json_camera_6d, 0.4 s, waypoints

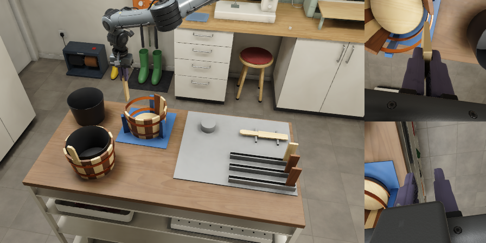R -348 -373 1646, -1 72 69, 9 -69 72, 25. L -277 -211 1429, -1 72 69, -98 -13 13, 10. Base. Camera 1155, 1 -72 -69
{"right": {"position": [-0.348, -0.373, 1.646], "rotation": [-0.995, -0.072, 0.062, 0.095, -0.691, 0.717], "gripper": 0.025}, "left": {"position": [-0.277, -0.211, 1.429], "rotation": [-0.184, 0.681, -0.709, -0.983, -0.133, 0.128], "gripper": 0.010}, "base": [0.000, 0.000, 0.000]}

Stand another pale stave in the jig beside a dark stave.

{"right": {"position": [-0.348, -0.373, 1.646], "rotation": [-0.995, -0.072, 0.063, 0.095, -0.691, 0.717], "gripper": 0.025}, "left": {"position": [-0.289, -0.128, 1.503], "rotation": [-0.183, 0.679, -0.711, -0.979, -0.064, 0.192], "gripper": 0.008}, "base": [0.000, 0.000, 0.000]}
